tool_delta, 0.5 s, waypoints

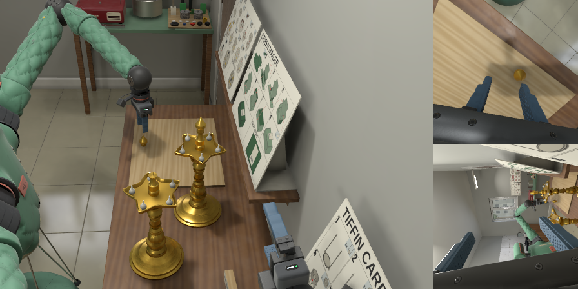R 123 552 499, -20 -7 98, 14 99 10, 110. L -240 945 1379, 0 100 0, -47 0 88, 47. Camera 1087, 3 59 80, 100 -5 0

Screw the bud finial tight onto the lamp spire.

R501501500 L487542558500500471500
